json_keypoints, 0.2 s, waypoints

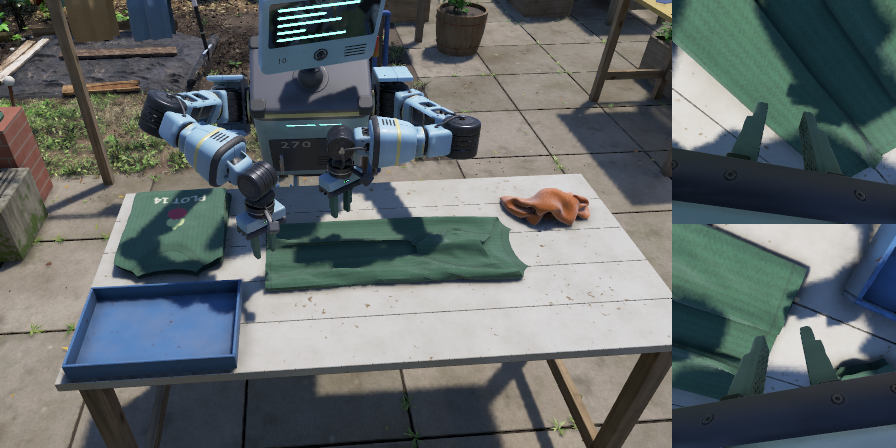R 560 -134 889, 0 -1 -100, 59 -81 0, 33. L 414 67 893, 1 1 -100, 58 -81 0, 33. Base. Camera 1601 -22 1798, -78 5 -63, 6 100 0
{"right": {"points": [560.3, -133.4, 1009.3, 544.1, -112.7, 889.2, 575.6, -155.6, 889.3]}, "left": {"points": [412.3, 66.0, 1012.9, 429.1, 44.9, 892.9, 398.2, 88.3, 892.8]}, "base": [0.0, 0.0, 0.000]}

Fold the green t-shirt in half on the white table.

{"right": {"points": [563.6, -129.7, 1005.3, 550.3, -107.0, 885.2, 575.9, -153.6, 885.3]}, "left": {"points": [406.8, 28.5, 1008.8, 420.7, 5.4, 888.9, 395.7, 52.4, 888.8]}, "base": [-0.2, 0.1, 0.000]}
